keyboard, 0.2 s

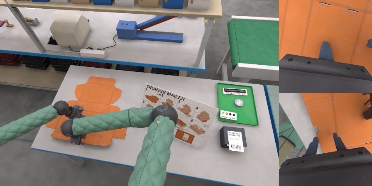R -415 1080 347, 1 100 4, 18 -4 98, 48. L -425 1107 488, 44 90 2, -15 10 -98, 0. Base. Camera 1125, -5 85 53, 100 6 0

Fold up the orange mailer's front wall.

R> d1 r9 w4 i1 x3
